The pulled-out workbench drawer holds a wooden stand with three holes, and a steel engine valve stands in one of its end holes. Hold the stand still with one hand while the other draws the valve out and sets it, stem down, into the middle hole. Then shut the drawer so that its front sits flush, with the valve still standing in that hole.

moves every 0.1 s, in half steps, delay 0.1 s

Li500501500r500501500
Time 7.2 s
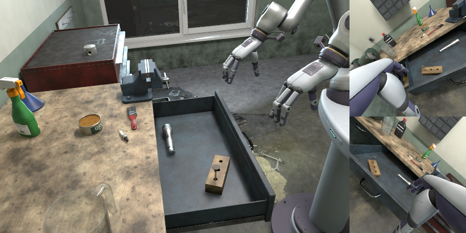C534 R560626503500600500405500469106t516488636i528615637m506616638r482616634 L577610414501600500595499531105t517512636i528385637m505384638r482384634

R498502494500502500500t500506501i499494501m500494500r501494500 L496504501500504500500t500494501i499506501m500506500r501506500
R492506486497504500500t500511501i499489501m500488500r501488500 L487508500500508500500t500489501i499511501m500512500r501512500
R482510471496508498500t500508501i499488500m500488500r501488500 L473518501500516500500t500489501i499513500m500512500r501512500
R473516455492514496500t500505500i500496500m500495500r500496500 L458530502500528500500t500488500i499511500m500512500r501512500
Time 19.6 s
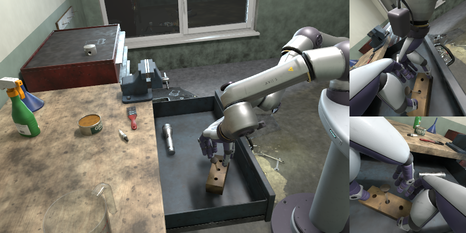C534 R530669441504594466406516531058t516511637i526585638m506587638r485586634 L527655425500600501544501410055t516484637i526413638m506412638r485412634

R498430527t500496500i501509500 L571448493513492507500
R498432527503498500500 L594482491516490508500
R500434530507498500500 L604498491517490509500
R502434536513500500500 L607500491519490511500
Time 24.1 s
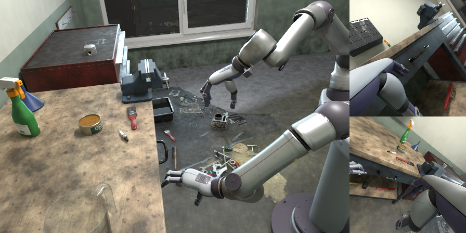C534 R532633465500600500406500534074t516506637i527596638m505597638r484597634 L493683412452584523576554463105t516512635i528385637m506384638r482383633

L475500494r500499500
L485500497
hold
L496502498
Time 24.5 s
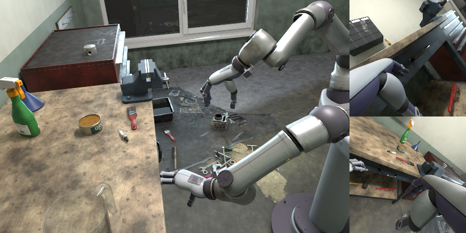C534 R532633465500600500406500534074t516506637i527596638m506597638r484597634 L489683411451584523576554463105t516512635i528385637m505384638r482384634

L499502498
hold
hold
L496502498
L492502499
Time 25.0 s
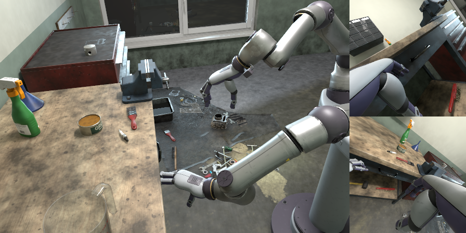C534 R532633465500600500406500534074t516506637i527596638m506597638r484597634 L488683411451584523576554463105t516512636i528385637m505384638r482384634

L489502499
L489502499r500496499
L490502497
L490502497
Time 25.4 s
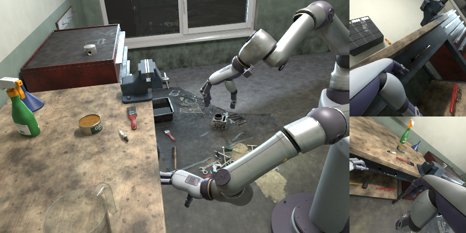C534 R532633465500600500406500534074t516506637i527596638m506597638r484597634 L486683411451584523576554463105t516512636i528385637m505384638r482384634

L490502500
L490500500r500502500
L492500499r500503501
L490500497
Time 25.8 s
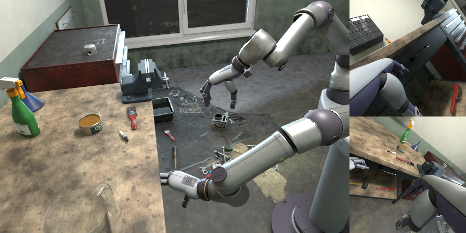C534 R532633465500600500406500534074t516506637i527596638m506597638r484597634 L484683410452584523576554464105t516512636i528385637m506384638r482381633

L490500500
L490500500
L489502499
L488502497r500496499
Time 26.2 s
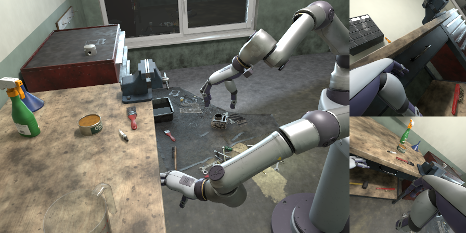C534 R532632465500600500406500534074t516506637i527596638m505597638r484597634 L482683410451584523576554463105t516512636i528385637m506384638r483387635

L502502499r499493498
Lr499489498
Lr499490498
Lr499491498
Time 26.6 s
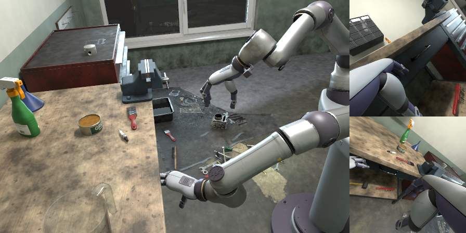C534 R532633465500600500406500534074t516506637i527596638m505597638r484597634 L482683410451584523576554463105t516512636i528385637m506384638r483388635

Lr499490497
L497500500r499490497
L500500500r499489497
L508500501r499489497
L524500504r499489497
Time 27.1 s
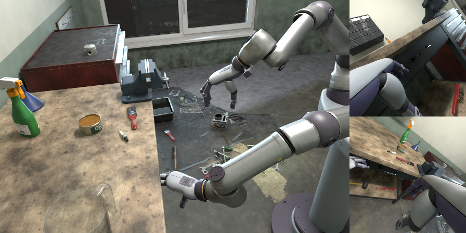C534 R532633465500600500406500534074t516506637i527596638m506597638r484597634 L483683410451584523576554464105t516512636i528385637m506384638r482385634

L550498507
L575496508499502498500r500503501
L586488510499506496500r501507502
L583480512499510496500r501507502
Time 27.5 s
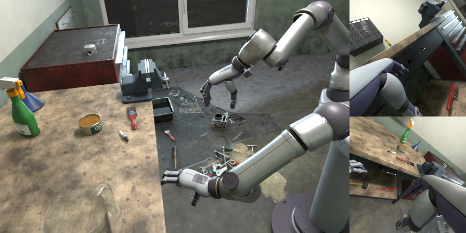C534 R532633465500600499406500534074t516506637i527596638m506597638r484597634 L495683412452585523576553463105t516512635i528385637m505384638r482378632

L572472508498514497500
L559470508496514495500r500502500
L540478507498512494500r500501500
L525486503
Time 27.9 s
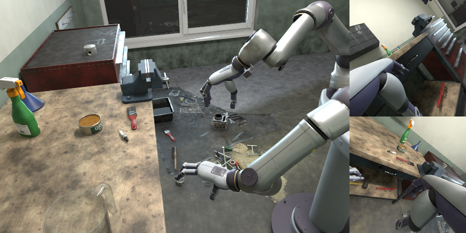C534 R532633465500600500406500534074t516506637i527596638m506597638r484597634 L509677414456586525574550455105t516512636i528385637m506384638r482384634

L511494501
L503498500500502500500
L500500500
hold
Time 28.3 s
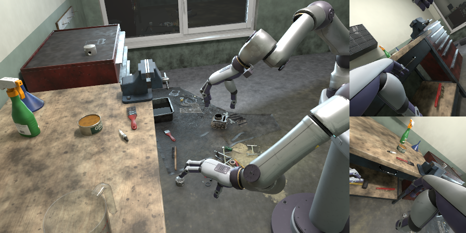C534 R532633465500600500406500534074t516506637i527596638m505597638r484597634 L511676414458587526573549453105t516512636i528385637m505384638r482384634

hold
hold
hold
hold
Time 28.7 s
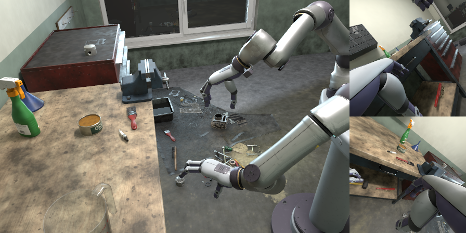C534 R532633465500600500406500534074t516506637i527596638m506597638r484597634 L511676414458587526573549453105t516512636i528385637m505384638r482384634

hold
hold
hold
hold
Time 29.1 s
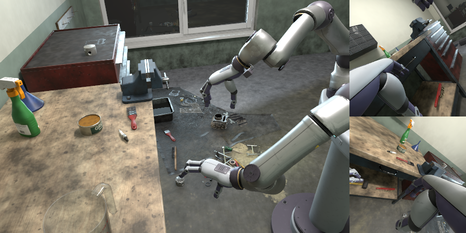C534 R532633465500600500406500534074t516506637i527596638m505597638r484597634 L511676414458587526573549453105t516512636i528385637m505384638r482384634

done
